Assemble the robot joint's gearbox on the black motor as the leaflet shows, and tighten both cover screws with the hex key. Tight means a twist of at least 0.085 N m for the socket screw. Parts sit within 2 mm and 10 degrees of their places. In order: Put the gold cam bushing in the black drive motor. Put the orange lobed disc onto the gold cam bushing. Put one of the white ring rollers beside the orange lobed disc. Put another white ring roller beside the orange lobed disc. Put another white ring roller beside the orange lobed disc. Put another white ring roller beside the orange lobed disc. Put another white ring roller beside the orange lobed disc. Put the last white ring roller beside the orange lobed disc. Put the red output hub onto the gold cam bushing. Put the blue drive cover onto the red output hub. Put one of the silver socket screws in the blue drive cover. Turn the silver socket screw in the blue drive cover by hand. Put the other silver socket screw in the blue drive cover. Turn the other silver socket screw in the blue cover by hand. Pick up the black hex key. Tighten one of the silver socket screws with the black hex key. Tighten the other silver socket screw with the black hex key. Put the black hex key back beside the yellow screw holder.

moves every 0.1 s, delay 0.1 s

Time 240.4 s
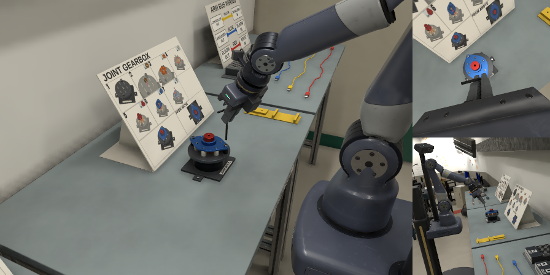C531 R516605451468587538576500564005e595505397

hold
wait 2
R501501500
R501504500501500501500
R500505500
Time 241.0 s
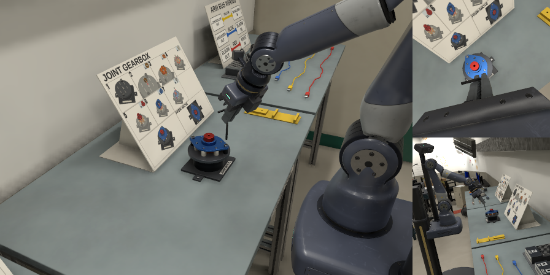C531 R516606451468587538576500564005e595505397

R500505500501500501500
R500505500
R501505501
R501505501
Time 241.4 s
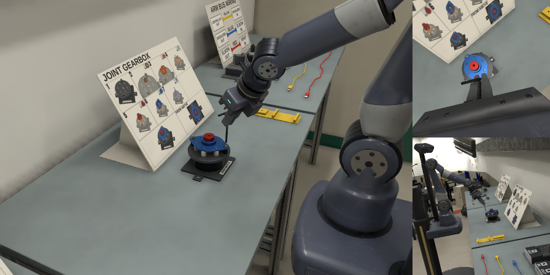C531 R516608451467586539577500564005e594505397

R500505501
R500505500
R500505500
R500499500
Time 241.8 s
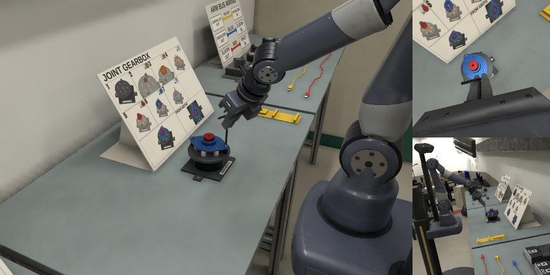C531 R516610451466585540576500564005e592505398

R501497500
hold
hold
hold
